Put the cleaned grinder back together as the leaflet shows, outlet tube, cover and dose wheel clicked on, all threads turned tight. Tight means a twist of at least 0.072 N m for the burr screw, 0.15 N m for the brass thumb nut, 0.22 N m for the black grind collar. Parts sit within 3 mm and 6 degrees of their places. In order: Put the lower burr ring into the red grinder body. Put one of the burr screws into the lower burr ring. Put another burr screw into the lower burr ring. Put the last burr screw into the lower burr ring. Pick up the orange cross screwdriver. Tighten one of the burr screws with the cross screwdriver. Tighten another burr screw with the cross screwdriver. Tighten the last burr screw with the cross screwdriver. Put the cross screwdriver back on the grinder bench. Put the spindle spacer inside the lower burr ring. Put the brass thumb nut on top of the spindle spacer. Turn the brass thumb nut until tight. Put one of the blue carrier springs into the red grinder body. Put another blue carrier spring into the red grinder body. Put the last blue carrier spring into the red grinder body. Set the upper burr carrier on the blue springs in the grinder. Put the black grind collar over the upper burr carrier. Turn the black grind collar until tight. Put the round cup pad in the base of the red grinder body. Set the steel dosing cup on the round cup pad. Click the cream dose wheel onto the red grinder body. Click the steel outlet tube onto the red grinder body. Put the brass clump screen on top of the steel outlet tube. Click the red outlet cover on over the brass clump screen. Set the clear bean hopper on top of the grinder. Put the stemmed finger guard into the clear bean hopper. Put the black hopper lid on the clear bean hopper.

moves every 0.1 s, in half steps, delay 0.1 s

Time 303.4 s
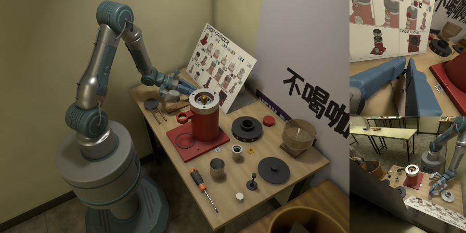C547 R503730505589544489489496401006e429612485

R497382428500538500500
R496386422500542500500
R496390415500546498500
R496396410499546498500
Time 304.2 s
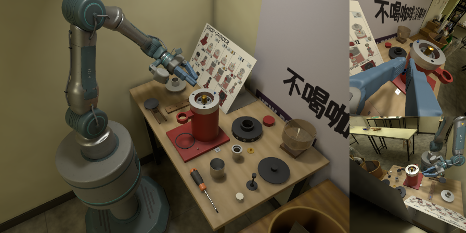C547 R502686470569544443438497422006e413591453

R494472410499524498500
R494494433497516500500
R496504459497510500500
R498502477
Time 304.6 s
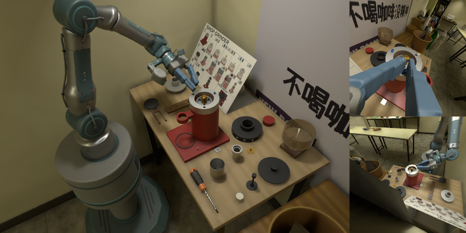C547 R501682454560544434427496431006e412590448

hold
R499500496
hold
hold
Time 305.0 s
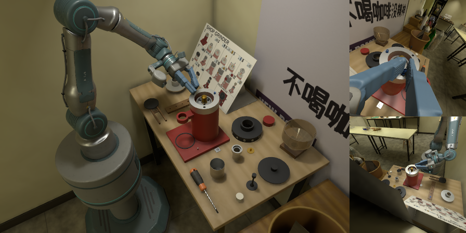C547 R501682453560544433426497432006e412590448

hold
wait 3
R497502500500500503500
R497506500501500504500
R499508499501500504500
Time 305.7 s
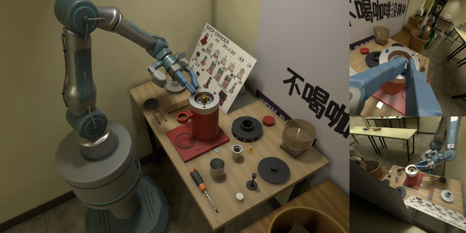C547 R501683453559544433426496432006e412590448

R499508499
R499510498
R499510498
hold
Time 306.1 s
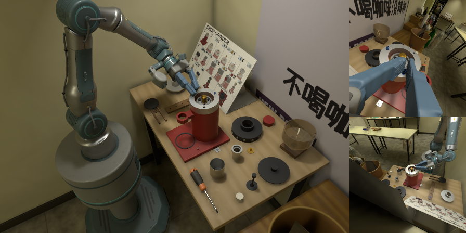C547 R501685453559545433426495432006e414591449

hold
R499500498500500500507
hold
hold
hold
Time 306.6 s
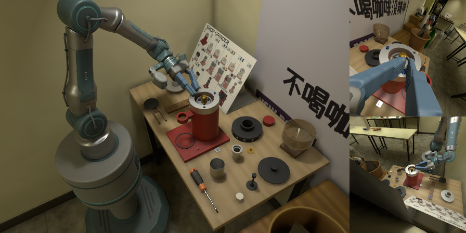C547 R501685453559545433426495432012e414591449

hold
hold
R497488497
R497478503
R502470533501492502500
